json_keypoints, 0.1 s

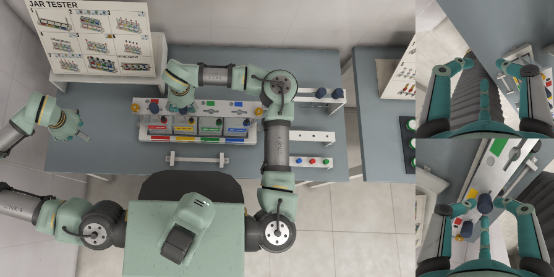R 451 49 267, -1 1 -100, -100 -1 1, 38, tips 0 -26 147, 24 14 146, -24 14 147. L 331 393 300, 0 -1 -100, 100 -2 0, 47, tips 0 31 147, 27 -16 147, -27 -16 147. Base. Camera 80 -44 1283, 24 0 -97, 3 -100 0
{"right": {"points": [452.3, 47.9, 386.8, 479.9, 49.3, 266.5, 422.2, 49.0, 267.1], "thumb": [0.0, -25.8, 146.9], "index": [23.5, 13.7, 146.4], "middle": [-23.5, 14.0, 147.1]}, "left": {"points": [330.5, 394.1, 419.6, 364.0, 392.7, 299.7, 297.3, 393.8, 299.6], "thumb": [0.0, 31.3, 146.8], "index": [27.4, -15.8, 146.8], "middle": [-27.0, -15.8, 146.6]}, "base": [0.0, 0.0, 0.000]}

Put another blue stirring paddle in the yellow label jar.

{"right": {"points": [453.8, 2.5, 414.6, 487.1, 4.0, 294.2, 418.1, 3.6, 295.0], "thumb": [0.0, -31.1, 146.9], "index": [27.5, 15.7, 146.4], "middle": [-28.5, 17.0, 146.1]}, "left": {"points": [329.7, 394.3, 419.8, 363.5, 392.9, 299.9, 296.4, 394.0, 299.7], "index": [26.9, -16.3, 146.9], "middle": [-27.3, -15.9, 146.7]}, "base": [0.0, -0.1, 0.000]}
